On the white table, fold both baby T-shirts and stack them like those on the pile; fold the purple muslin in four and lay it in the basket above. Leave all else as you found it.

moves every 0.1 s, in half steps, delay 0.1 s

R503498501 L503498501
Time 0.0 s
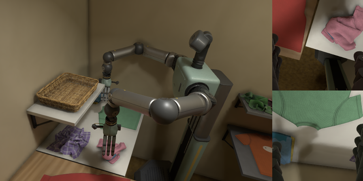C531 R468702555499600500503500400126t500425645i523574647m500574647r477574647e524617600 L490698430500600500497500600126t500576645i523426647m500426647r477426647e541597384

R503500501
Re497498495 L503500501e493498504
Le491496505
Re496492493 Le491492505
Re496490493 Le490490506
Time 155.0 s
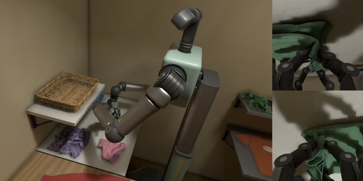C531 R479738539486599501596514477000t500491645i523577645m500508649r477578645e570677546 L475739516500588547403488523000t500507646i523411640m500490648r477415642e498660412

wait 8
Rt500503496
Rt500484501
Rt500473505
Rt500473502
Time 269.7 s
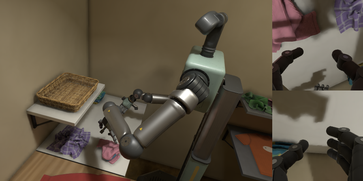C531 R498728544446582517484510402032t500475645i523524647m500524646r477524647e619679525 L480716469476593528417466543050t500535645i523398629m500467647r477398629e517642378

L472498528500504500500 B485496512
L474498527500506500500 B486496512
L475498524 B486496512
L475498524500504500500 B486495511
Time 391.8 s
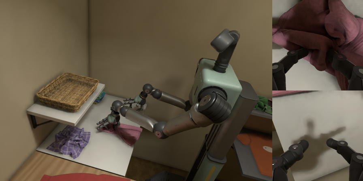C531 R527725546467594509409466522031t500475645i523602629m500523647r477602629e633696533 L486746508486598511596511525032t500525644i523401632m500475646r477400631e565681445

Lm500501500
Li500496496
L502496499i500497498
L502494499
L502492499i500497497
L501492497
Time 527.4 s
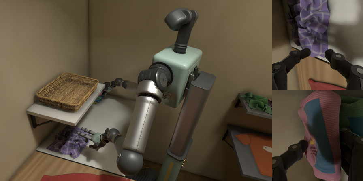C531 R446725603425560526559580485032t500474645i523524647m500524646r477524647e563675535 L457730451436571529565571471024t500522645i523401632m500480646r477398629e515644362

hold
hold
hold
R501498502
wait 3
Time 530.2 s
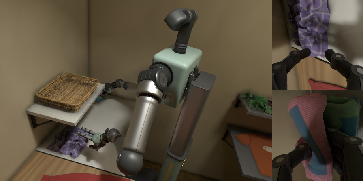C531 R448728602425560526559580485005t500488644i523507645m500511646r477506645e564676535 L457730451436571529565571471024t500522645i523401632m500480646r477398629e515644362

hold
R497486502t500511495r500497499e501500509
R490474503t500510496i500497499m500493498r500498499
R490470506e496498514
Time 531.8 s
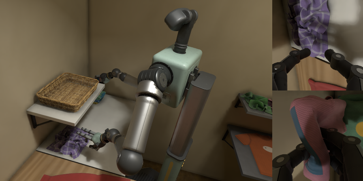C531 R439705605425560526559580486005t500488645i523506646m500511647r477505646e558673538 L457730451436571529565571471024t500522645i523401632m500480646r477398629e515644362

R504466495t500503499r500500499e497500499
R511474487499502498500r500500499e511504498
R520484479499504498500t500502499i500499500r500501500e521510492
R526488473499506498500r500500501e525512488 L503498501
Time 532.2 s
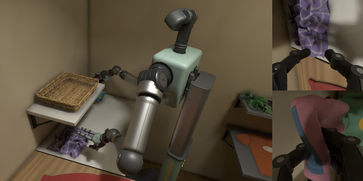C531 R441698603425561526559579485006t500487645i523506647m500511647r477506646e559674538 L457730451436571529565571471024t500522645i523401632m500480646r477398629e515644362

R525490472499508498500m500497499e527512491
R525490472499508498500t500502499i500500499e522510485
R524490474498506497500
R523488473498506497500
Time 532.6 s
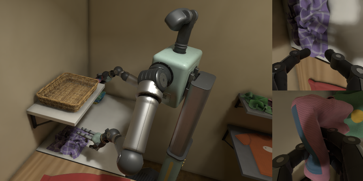C531 R446697597428563530560578481006t500487645i523507647m500511647r477507647e565676535 L457730451436571529565571471024t500522645i523401632m500480646r477398629e515644362

R523490475500506496500
R516494484i500499500
R509498495500502500500
hold
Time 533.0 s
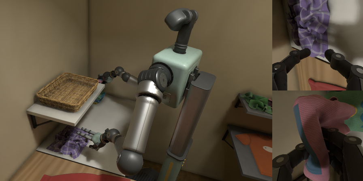C531 R449695592430565532561576478006t500487645i523508646m500511647r477507647e568678533 L457730451436571529565571471024t500522645i523401632m500480646r477398629e515645363

hold
hold
hold
hold
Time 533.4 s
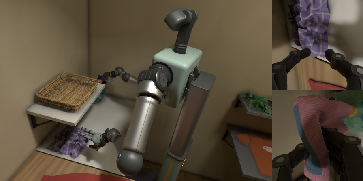C531 R449696592430564532561576478006t500487645i523507647m500511647r477507647e569678533 L457730452436571529565571471024t500522645i523401632m500480646r477398629e515645363

hold
hold
Rt500502500
hold
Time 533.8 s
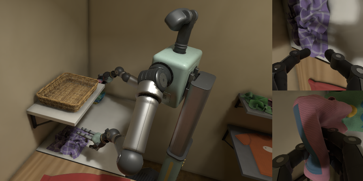C531 R449695592430564532561577478006t500487645i523507647m500511647r477507647e569678533 L457730451436571529565571471024t500522645i523401632m500480646r477398629e515645363

hold
Rt500502499
hold
hold
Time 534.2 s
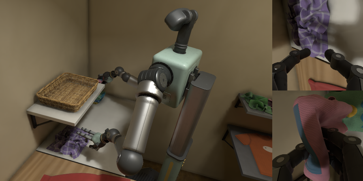C531 R449695592430564532561577478007t500486645i523507647m500511647r477507647e569678533 L457730451436571529565571471024t500522645i523401632m500480646r477398629e515645363

hold
hold
hold
hold
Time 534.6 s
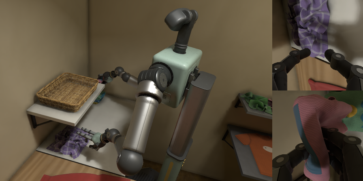C531 R449695592430564532561577478007t500486645i523507647m500511647r477507647e569678533 L457730451436571529565571471024t500522645i523401632m500480646r477398629e515645363

Re504500514
Re510502525
hold
hold
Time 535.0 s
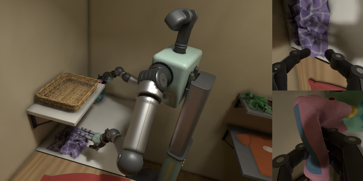C531 R449696592430564532561576478007t500486645i523507647m500511647r477507647e570678535 L457730451436571529565571471024t500522645i523401632m500480646r477398629e515644363

hold
hold
B498500500
B490499500
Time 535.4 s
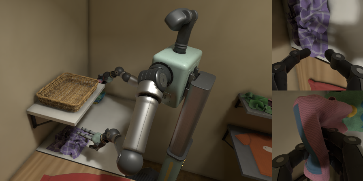C531 R449695592430564532561576478007t500486645i523507647m500511647r477507647e570678536 L457730451436571529565571471024t500522645i523401632m500480646r477398629e515645363

B476498499
B462497499
B451496499
B444495499
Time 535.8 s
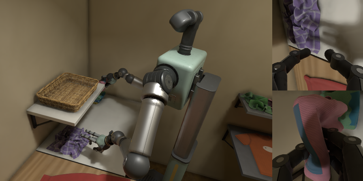C531 R459696588431565532561576478007t500486645i523507647m500511647r477507647e579678531 L467731447436571529565570471024t500522645i523401632m500480646r477398629e523644358

B439495499
B439495499
B443496499
B450496499
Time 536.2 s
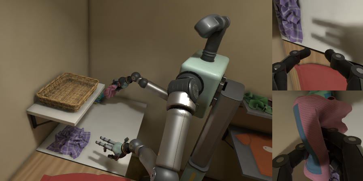C531 R484695575430564532560577478007t500486645i523507647m500511647r477507647e602678520 L492730435436571529564571471024t500522645i523401632m500480646r477398629e546644347

B459497499
B471498500
B485499500
hold
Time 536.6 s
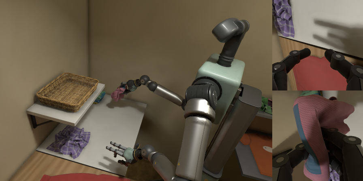C531 R499695568430564533560577478007t500486645i523507647m500511647r477507647e618678512 L506730427435570529564571471024t500522645i523401632m500480646r477398629e561645339

hold
hold
hold
hold
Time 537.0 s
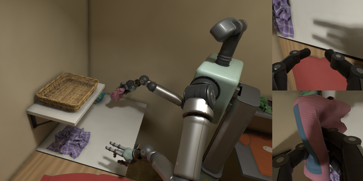C531 R497696569431565532561576478007t500486645i523507647m500511647r477507647e618678511 L504731428436571529565570470024t500522645i523401632m500480646r477398629e562645338

hold
hold
hold
hold
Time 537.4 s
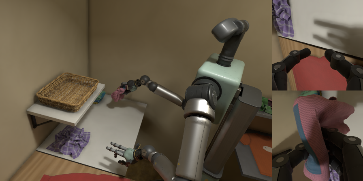C531 R499695568431564532560577478007t500486645i523507647m500511647r477507647e619678511 L506730427436571529564571470024t500522645i523401632m500480646r477398629e563644338

hold
hold
hold
hold
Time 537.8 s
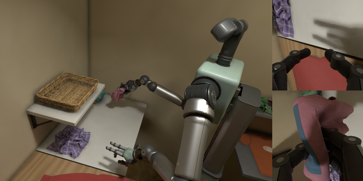C531 R498695568431564532560576478007t500486645i523507647m500511647r477507647e619678511 L505730428436571529564571470024t500522645i523401632m500480646r477398629e562645338

hold
hold
hold
hold
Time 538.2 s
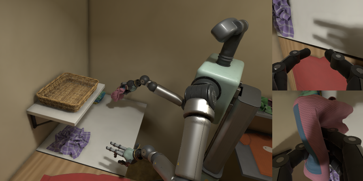C531 R498696568431564532560576478007t500486645i523507647m500511647r477507647e619678511 L505730428436571529564571470024t500522645i523401632m500480646r477398629e562645338

hold
hold
R513506479500498500500e504502470
R521512456e515506454
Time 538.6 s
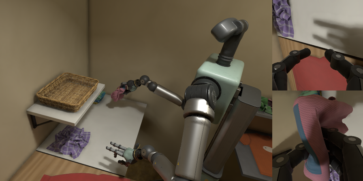C531 R498695568431564532560577478007t500486645i523507647m500511647r477507647e619678511 L505730428436571529564571470024t500522645i523401632m500480646r477398629e562645338

R525514447498498501500e527506459
R524512449498496501500e531506473
R524516449
R524516449500498500500
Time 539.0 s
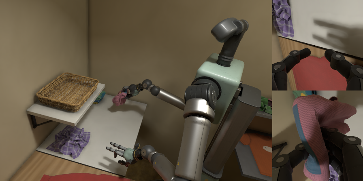C531 R503699557430564530561576479007t500486645i523507647m500511647r477507647e624679503 L505730427436571529564571470024t500522645i523401632m500480646r477398629e562644338

R524516449498496501500
R524516449498496501500
R525514447e536504482
R524514449500496500500e533502485
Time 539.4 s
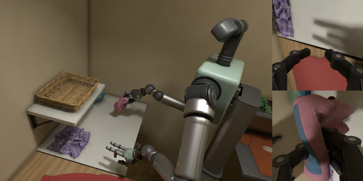C531 R508703545429564528561577479007t500486645i523507647m500511647r477507647e631680497 L505730428436571529564571470024t500522645i523401632m500480646r477398629e562645338

R524514449e533500481
R524516449498496501500e532500479
R524516449
R523518452498498501500
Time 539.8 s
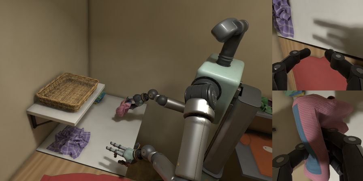C531 R512706534428564526561576481007t500486645i523507647m500511647r477507647e638680493 L505730428436571529564571470024t500522645i523401632m500480646r477398629e562645338

R518530467
R513548483500498500500
R512558493e516500500
R511554496e514500504
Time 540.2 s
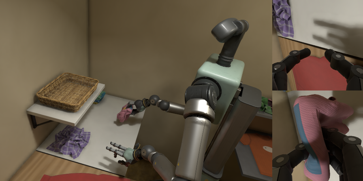C531 R515715528428564525562576481007t500486645i523507647m500511647r477507647e644680489 L505730427436571529564571470024t500522645i523401632m500480646r477398629e562645338

R510530497e508500502
R505508497
hold
hold
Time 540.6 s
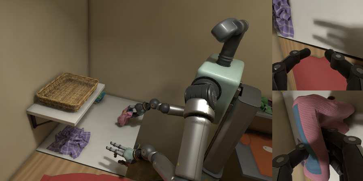C531 R516721527428564525562577481007t500486645i523507647m500511647r477507647e646680489 L505730428436571529564571470024t500522645i523401632m500480646r477398629e562645338

hold
hold
hold
hold
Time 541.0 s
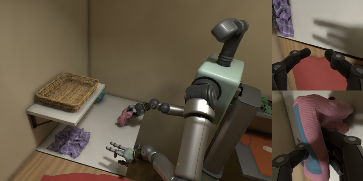C531 R516721527428564525562576481007t500486645i523507647m500511647r477507647e646680489 L505730428436571529564571470024t500522645i523401632m500480646r477398629e562645338

R503500501
R504506500
R506514499501500502500
R508518498500500504500
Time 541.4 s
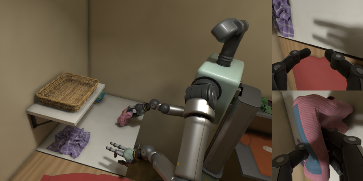C531 R516722527427564525561577481007t500486645i523507647m500511647r477507647e646680489 L505730428436571529564571470024t500522645i523401632m500480646r477398629e562645338

R509518499
R517518497e508496486
R523516496
R527514494
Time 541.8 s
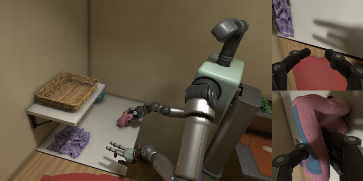C531 R519726526427563525560578481007t500486645i523507647m500511647r477507647e648680488 L505730428436571529564571470024t500522645i523401632m500480646r477398629e562645338

R528514496
R528516496501500502500
R527518494
R525518495502500503500e518494483
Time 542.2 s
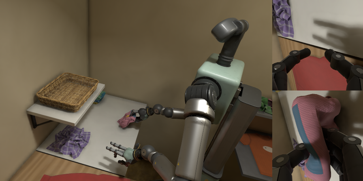C531 R524729525426562525560578482007t500486645i523507647m500511647r477507647e652679486 L505730428436571529564571470024t500522645i523401632m500480646r477398629e562645338

R525516495
R524516493500500504500
R525516495
R525518495502500503500
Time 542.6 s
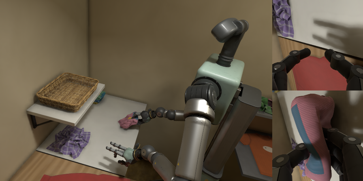C531 R529734524425561526558580482007t500486645i523507647m500511647r477507647e656678483 L505730428436571529564571470024t500522645i523401632m500480646r477398629e562645338

R523518496502500503500e514492485
R523518496500500504500
R522516494501500506500
R523518496e513494490
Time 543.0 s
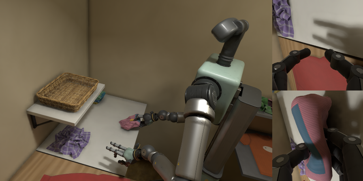C531 R533737523423558526556581483007t500486645i523507647m500511647r477507647e660676481 L505730428436571529564571470024t500522645i523401632m500480646r477398629e562645338

R523518496502500503500e510494485
R520518495501500506500
R519520496
R520520498501500502500
